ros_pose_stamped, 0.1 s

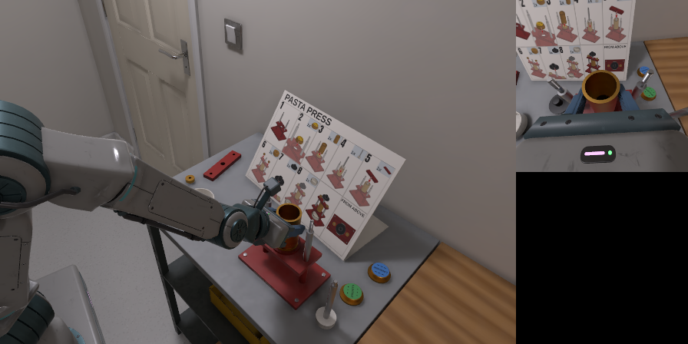R 606 -49 1032, 80 15 -58, 18 -98 0, 56. Camera 240 -465 1641, 43 63 -65, 84 -55 2
pose: {position: {x: 0.6059, y: -0.0491, z: 1.0323}, orientation: {x: -0.884, y: -0.083, z: -0.458, w: 0.041}}
gripper: {position: 0.0556}

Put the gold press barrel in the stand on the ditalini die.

pose: {position: {x: 0.6053, y: -0.0494, z: 1.0244}, orientation: {x: -0.884, y: -0.083, z: -0.459, w: 0.042}}
gripper: {position: 0.0421}
